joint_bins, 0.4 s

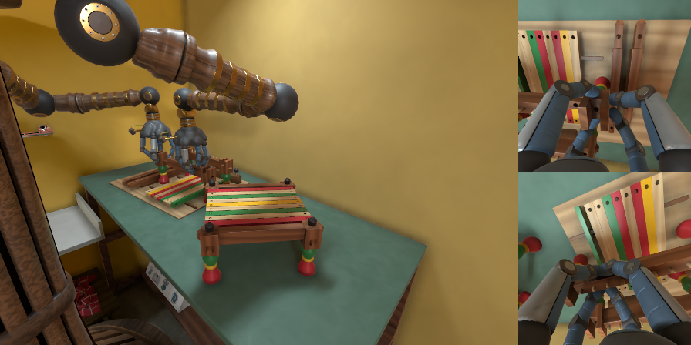R joints 42 73 -101 119 67 -92 70, 552 -115 137, 3 -6 -100, 99 15 2, 18, tips 0 -21 176, 12 -15 171, -7 16 174, -19 10 175. L joints 43 63 -90 106 68 -94 0, 627 116 128, -4 -8 -100, -48 88 -6, 33, tips 0 22 173, 33 9 176, -7 -31 175, -20 2 173. Torso joints 387. Base. Camera -311 -667 517, 89 27 -37, 31 -95 3

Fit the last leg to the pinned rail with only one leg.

124 127 130 125 128 127 129 4 127 128 128 129 128 129 129 129 129 129 128 127 128 128 128 128 129 129 126 24 128 128 128 128 127 128 128 128 128 128 128 128 128 128 128 128
